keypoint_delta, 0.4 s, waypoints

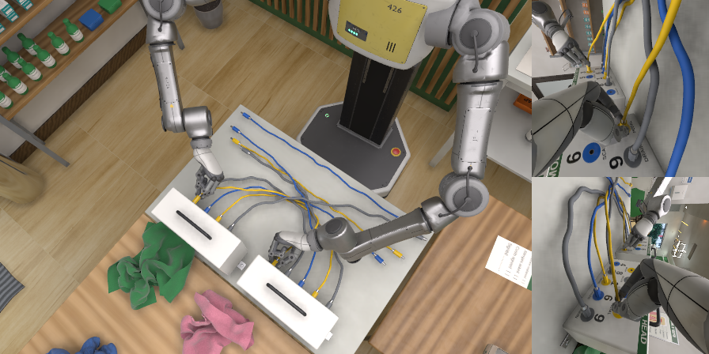R -294 1145 383, -50 58 -65, 79 0 -61, 0, tips 17 41 134, 17 58 136, 7 47 76, -11 43 67. L -66 1207 177, -52 57 -64, 78 0 -63, 1, tips 17 -39 133, 17 -63 134, 7 -49 68, -11 -47 60. Base. Camera 1252, -7 93 35, 100 8 0

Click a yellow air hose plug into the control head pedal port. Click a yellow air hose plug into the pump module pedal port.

R491499486494499505500499499t504530487i507469484m500500495r500501496 L500500501497500503504500497t503467484i506531484m500500500r500499499
